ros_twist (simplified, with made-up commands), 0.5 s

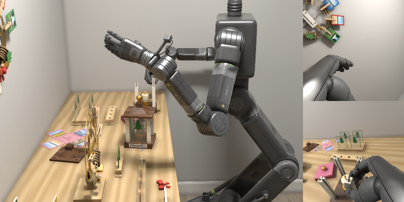R 412 -276 145, -12 73 -67, 98 18 1, 11, tips 15 32 124, 24 59 125, 7 58 125, -10 42 56, -22 42 51. L 415 352 493, 51 -84 18, -76 -54 -36, 96, tips 15 12 123, 21 -106 124, 4 -106 125, -13 -107 122, -28 -104 102. Base. Camera 44 1840 752, 17 -93 -32, -99 -17 -2

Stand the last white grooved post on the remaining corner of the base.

right_twist: {linear: {x: 0.000, y: 0.000, z: -0.015}, angular: {x: 0.00, y: 0.00, z: 0.02}}
right_gripper: {position: 0.000}
right_thumb: {thumb_x: 0.000, thumb_y: 0.000, thumb_z: 0.000}
right_index: {index_x: 0.000, index_y: 0.000, index_z: 0.000}
right_middle: {middle_x: 0.000, middle_y: 0.000, middle_z: 0.000}
right_ring: {ring_x: 0.000, ring_y: 0.000, ring_z: 0.000}
right_little: {little_x: 0.000, little_y: 0.000, little_z: 0.000}
left_twist: {linear: {x: 0.000, y: 0.000, z: 0.000}, angular: {x: 0.00, y: 0.00, z: 0.00}}
left_gripper: {position: 0.096}
left_thumb: {thumb_x: 0.000, thumb_y: 0.000, thumb_z: 0.000}
left_index: {index_x: 0.000, index_y: 0.000, index_z: 0.000}
left_middle: {middle_x: 0.000, middle_y: 0.000, middle_z: 0.000}
left_ring: {ring_x: 0.000, ring_y: 0.000, ring_z: 0.000}
left_little: {little_x: 0.000, little_y: 0.000, little_z: 0.000}
cmd_vel: {linear: {x: 0.000, y: 0.000}, angular: {z: 0.000}}
